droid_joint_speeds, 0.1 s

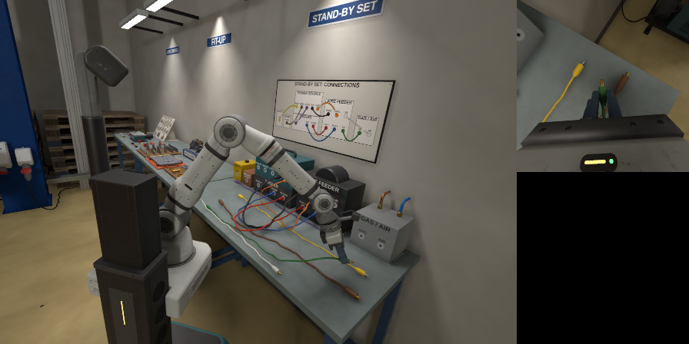R joints 84 27 102 -10 23 15, 105 -627 100, -3 -47 -88, -100 3 2, 15. Torso joints 439. Base. Camera -637 -457 616, 93 19 -31, 23 -97 7

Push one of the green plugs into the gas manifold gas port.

[-0.12, 0.12, -0.19, 0.66, 0.05, -1.13, 1.00, 0.000, 0.000, 0.000, 0.00]
